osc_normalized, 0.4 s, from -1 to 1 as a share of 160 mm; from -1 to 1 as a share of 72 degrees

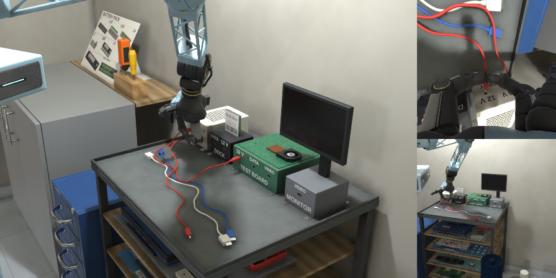R 231 709 46, -24 20 -95, -83 46 31, 0, tips 0 -13 158, 30 126 156, 0 9 160, -30 124 158. Base. Camera 1010 -476 676, -46 79 -41, 86 51 0

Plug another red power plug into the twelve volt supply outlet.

[0.027, 0.058, -0.003, 0.000, 0.000, 0.000, 1.00, 0.000, 0.000, 0.000, 0.000, 0.000, 0.000, 0.000, 0.000, 0.000, 0.000, 0.000, 0.000, 0.000, 0.000, 0.000]
